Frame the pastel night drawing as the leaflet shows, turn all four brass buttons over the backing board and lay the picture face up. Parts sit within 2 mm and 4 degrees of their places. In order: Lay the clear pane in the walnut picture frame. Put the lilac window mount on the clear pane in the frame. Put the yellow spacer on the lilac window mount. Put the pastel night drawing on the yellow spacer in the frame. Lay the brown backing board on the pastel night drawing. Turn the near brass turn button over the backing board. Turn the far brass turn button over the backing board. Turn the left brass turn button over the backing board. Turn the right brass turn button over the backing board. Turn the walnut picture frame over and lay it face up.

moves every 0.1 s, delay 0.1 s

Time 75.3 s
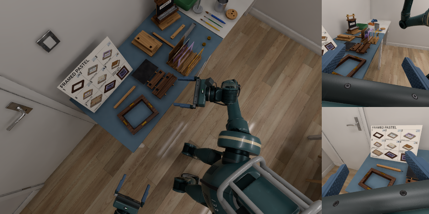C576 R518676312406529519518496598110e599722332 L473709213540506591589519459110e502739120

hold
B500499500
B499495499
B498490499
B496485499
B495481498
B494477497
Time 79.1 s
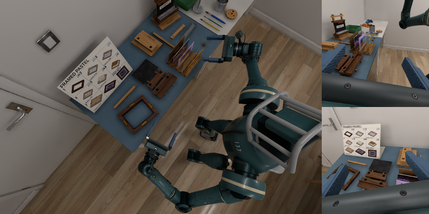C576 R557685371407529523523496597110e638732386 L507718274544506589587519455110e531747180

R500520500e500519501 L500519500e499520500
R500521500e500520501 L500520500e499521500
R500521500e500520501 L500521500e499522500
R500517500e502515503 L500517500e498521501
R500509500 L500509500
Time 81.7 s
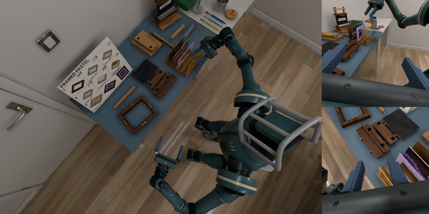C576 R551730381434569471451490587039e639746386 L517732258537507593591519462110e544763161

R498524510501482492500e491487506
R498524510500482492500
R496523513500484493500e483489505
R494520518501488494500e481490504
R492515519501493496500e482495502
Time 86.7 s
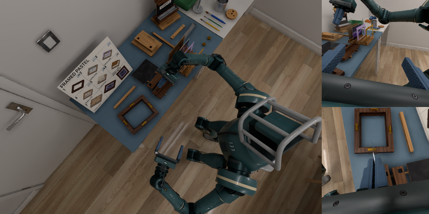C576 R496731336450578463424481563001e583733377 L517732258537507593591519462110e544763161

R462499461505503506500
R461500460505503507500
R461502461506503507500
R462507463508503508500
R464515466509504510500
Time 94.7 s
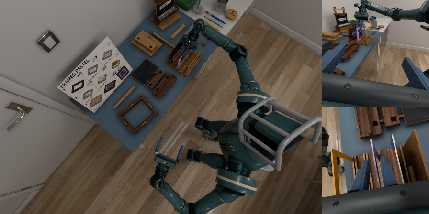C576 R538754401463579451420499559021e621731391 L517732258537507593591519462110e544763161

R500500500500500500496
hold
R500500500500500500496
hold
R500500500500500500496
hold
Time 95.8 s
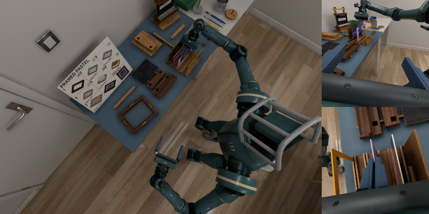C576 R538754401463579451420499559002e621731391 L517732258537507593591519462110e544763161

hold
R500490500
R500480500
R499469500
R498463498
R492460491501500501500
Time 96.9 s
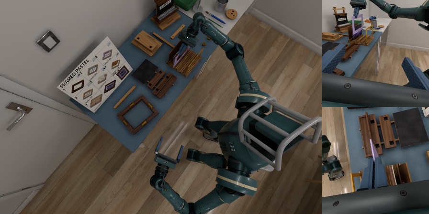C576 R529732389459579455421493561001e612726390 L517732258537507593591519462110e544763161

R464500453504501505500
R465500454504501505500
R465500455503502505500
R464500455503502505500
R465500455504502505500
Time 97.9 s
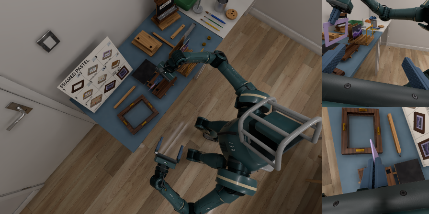C576 R491731342444577470428472563001e585727379 L517732258537507593591519462110e544763161

R464501455504502506500
R465503455504502506500
R466510457505503507500
R466518458507504508500
R469527463509504510500
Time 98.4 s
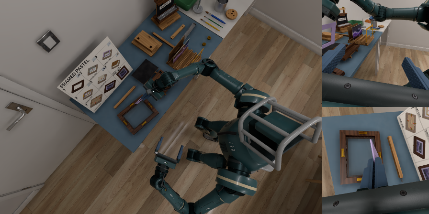C576 R473733318436573478434460563001e568726364 L517732258537507593591519462110e544763161

R472533466510504511500
R476534471509504510500
R479530475507504508500
R484523481504502505500
R489516487
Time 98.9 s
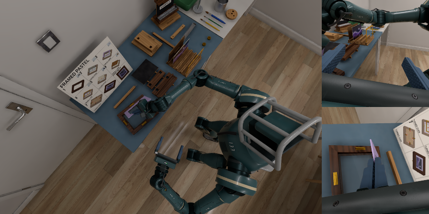C576 R458748301423563495447440560001e559731349 L517732258537507593591519462110e544763161

R495508494
hold
hold
hold
R499506501502500500500
R498511502503500500500
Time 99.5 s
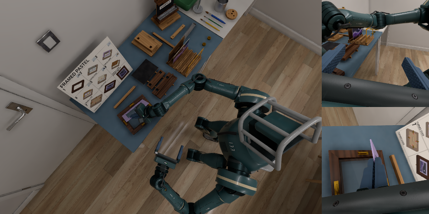C576 R455752297422562496448439559001e557733345 L517732258537507593591519462110e544763161

R498514501
R499511501501500500500
R499510501
R499508501500500500521
R500505501
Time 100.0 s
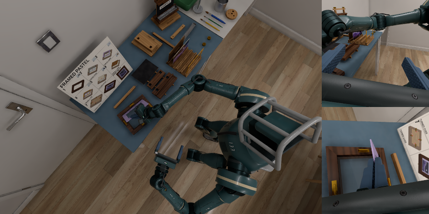C576 R455758298422562498448437557001e557735344 L517732258537507593591519462110e544763161

hold
hold
R500501499
R503507496
R507514492
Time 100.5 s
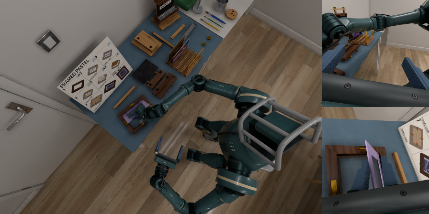C576 R455759298422562497448437558022e557736344 L517732258537507593591519462110e544763161

R510520490
R511523489
R510526490
R508525491
R508519491
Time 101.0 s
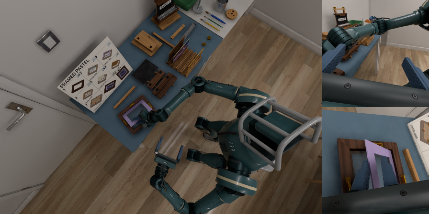C576 R459771293422562498448437558022e559744344 L517732258537507593591519462110e544763161

R508511491
R508505491
R507502492
hold
hold
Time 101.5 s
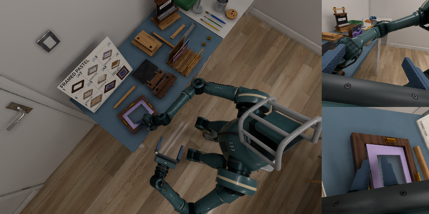C576 R463775289421562498448437558022e560746343 L517732258537507593591519462110e544763161

R500500500
hold
R501498500
R502491500
R504483503500500499500
R512479511499499498500
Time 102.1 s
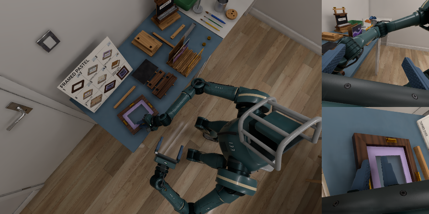C576 R464774288422562498448437558022e560745343 L517732258537507593591519462110e544763161

R521480521497499497500
R529483532495498496500
R534487537494498495500
R537490541494498494500
R537491541494497494500
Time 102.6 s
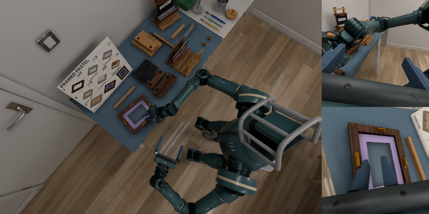C576 R475765300425566492443443560022e568742359 L517732258537507593591519462110e544763161

R536490541494497494500
R536490541494497494500
R536490541494497494500
R537490542493497494500
R536490541493498494500
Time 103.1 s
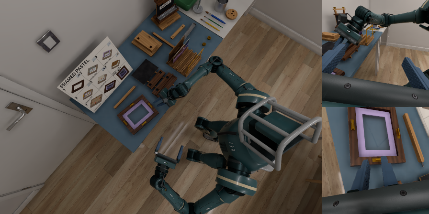C576 R494759322433572481435456562022e588739379 L517732258537507593591519462110e544763161

R536490541494498494500
R536490541495498493500
R537490542494497493500
R536490541494497493500
R536490541495498493500
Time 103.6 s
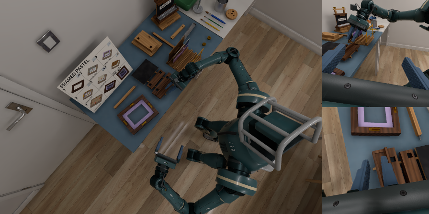C576 R514754343443576469428471563022e612733389 L517732258537507593591519462110e544763161

R536490541495498493500
R536490542495498493500
R536490542494498493500
R536489541494498493500
R536490541495498494500
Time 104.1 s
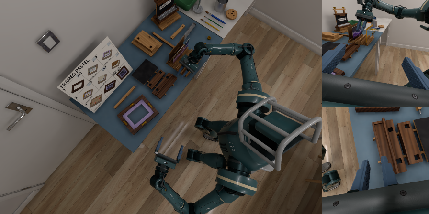C576 R533749365453578459423486562022e631726391 L517732258537507593591519462110e544763161

R536491540496497494500
R533494538496498495500
R527498532497499496500
R521503524
R514504516
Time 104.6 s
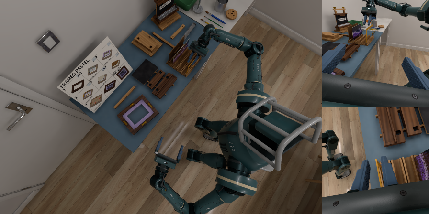C576 R550745385462578451420499560022e641722390 L517732258537507593591519462110e544763161

R507503508
hold
hold
hold
hold
R499505500
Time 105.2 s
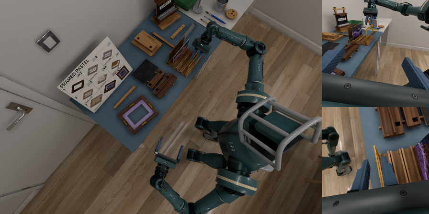C576 R554746389463579451420499560022e643721390 L517732258537507593591519462110e544763161

R499511501
R500515501
R500516501501500500500
R500514500
R500511500
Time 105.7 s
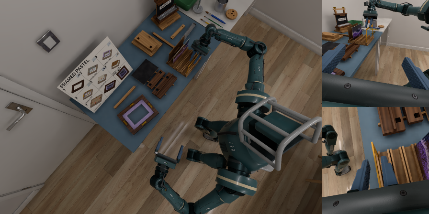C576 R554752389463579452420499560022e644721390 L517732258537507593591519462110e544763161

R500506500
hold
hold
R500500500500500500496
hold
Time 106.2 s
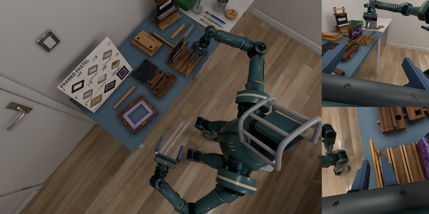C576 R554754389463579452420499560021e644721390 L517732258537507593591519462110e544763161

R500500500500500500496
hold
R500500500500500500496
hold
R500500500500500500497
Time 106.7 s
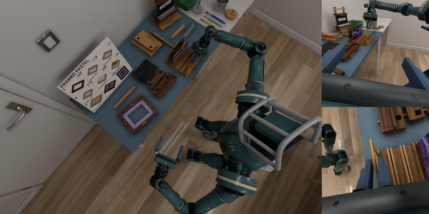C576 R554754389463579452420499560010e644721390 L517732258537507593591519462110e544763161

hold
R500500500500500500497
hold
hold
hold
hold
R500500500500500500506
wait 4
R500491500
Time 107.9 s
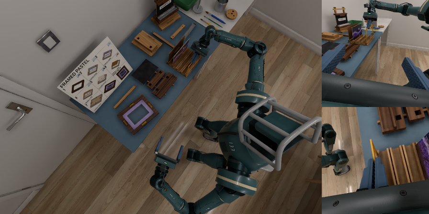C576 R554754389463579452420499560002e644721390 L517732258537507593591519462110e544763161

R500482500
R500472500
R498465499
R494461495
R487463488501500501500
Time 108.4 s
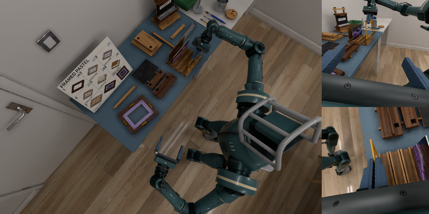C576 R553741389463579452420499560002e642721390 L517732258537507593591519462110e544763161

R477474478502501503500e480501503
R467485469503502504500e479501503
R462495464503502504500
R460499462503501504500
R460500462503501505500
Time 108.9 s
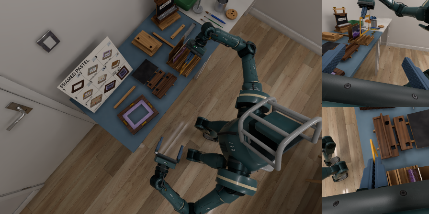C576 R539732375458580457421492561002e630723392 L517732258537507593591519462110e544763161

R461500462503502505500
R461500462503502505500
R461500463504502504500
R460500462504502504500
R460499462504502505500
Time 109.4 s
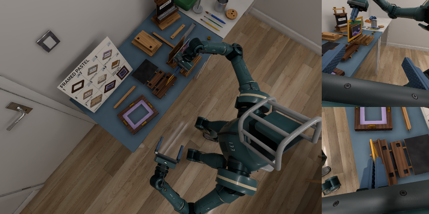C576 R518732355450579463424482563002e612726390 L517732258537507593591519462110e544763161

R460500462503501505500e460496487
R461500463503501504500e462497485
R461500463504502504500e461496482
R461500463504502505500
R461499463504502505500
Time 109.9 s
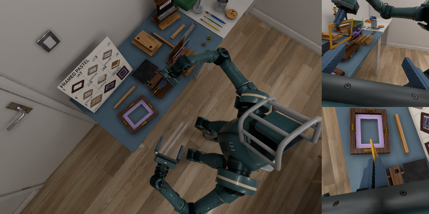C576 R497732335444577470428472563002e590725382 L517732258537507593591519462110e544763161

R460499463503502505500
R460502463504502505500
R461506464505502505500
R462513465506503507500
R464520468508504509500
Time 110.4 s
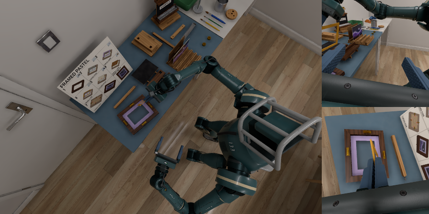C576 R476733315436574478433461563002e571722368 L517732258537507593591519462110e544763161

R466528471509504510500
R469532473509504511500
R473532477508504509500
R477528480506503507500
R483521485504502504500
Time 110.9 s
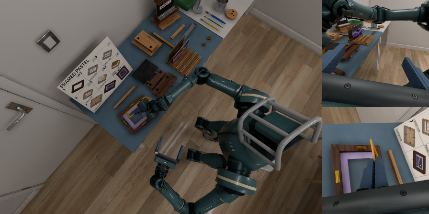C576 R460747301423564494446441560002e560727353 L517732258537507593591519462110e544763161

R489515490
R495507495500500500500
hold
R500500501
hold
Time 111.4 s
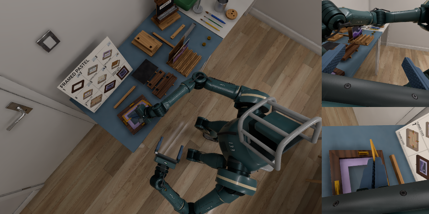C576 R456752297422562496448439559002e557730346 L517732258537507593591519462110e544763161

R500501501
R499505501501500501500
R498510502503500501500
R498512502
R498511501
R499509501
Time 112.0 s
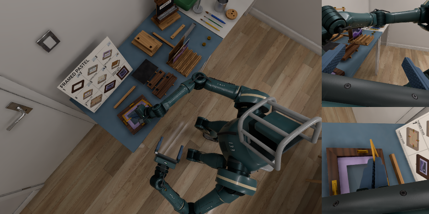C576 R455755298421562498448437558002e557731346 L517732258537507593591519462110e544763161

R499507501501500500520
R500504501
hold
hold
R500501500
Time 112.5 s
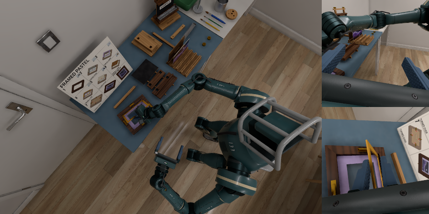C576 R455758298421562498449436557022e557732346 L517732258537507593591519462110e544763161

R503507496
R507514492
R510520489
R511524489
R510527490
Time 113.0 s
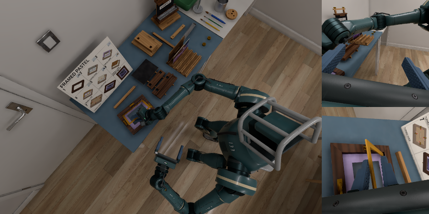C576 R458765295421562498449436557022e558737345 L517732258537507593591519462110e544763161

R508526491
R508520491
R508512491
R508506491
R507503492
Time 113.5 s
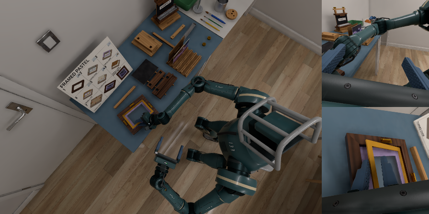C576 R462774291421561498449436557022e559742344 L517732258537507593591519462110e544763161

R504500495
hold
hold
hold
R502491500
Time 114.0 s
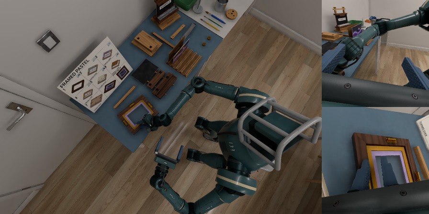C576 R463775288421562498449436557022e559742344 L517732258537507593591519462110e544763161

R505483502499500500500
R511478513498499499500
R516480526497498497500
R521483538495498495500
R524487544494498495500
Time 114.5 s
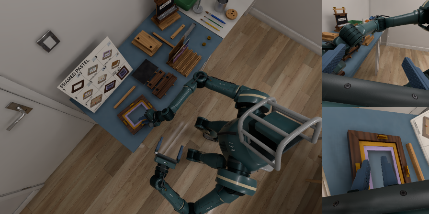C576 R469766295423564495446439558022e562739351 L517732258537507593591519462110e544763161

R526490548494498494500
R526491549494497494500
R526490548494497494500
R526490548494497494500
R526490547494498494500
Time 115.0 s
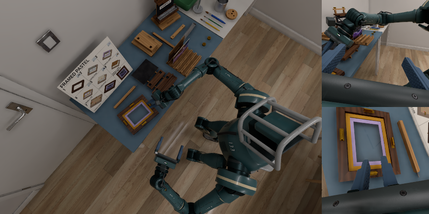C576 R482761320430570484438452562022e578735373 L517732258537507593591519462110e544763161

R526490548494498494500e538489525
R526490548494498494500
R525489549494498494500
R525491548494497494500
R525491548495497494500
